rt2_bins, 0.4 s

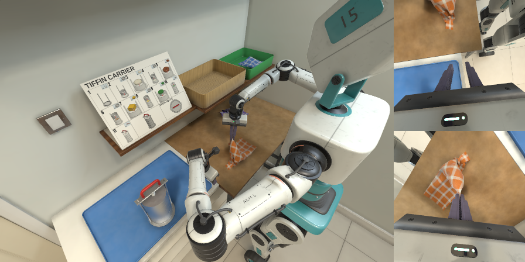R 445 -17 118, 1 0 -100, 83 56 0, 3. L 352 280 115, 0 -31 -95, -100 0 0, 39. Base. Camera 30 641 900, 54 -49 -69, -70 -71 -5

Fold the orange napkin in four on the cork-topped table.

0 123 112 133 128 129 87 249 128 128 128 128 128 128 178 128 128 128
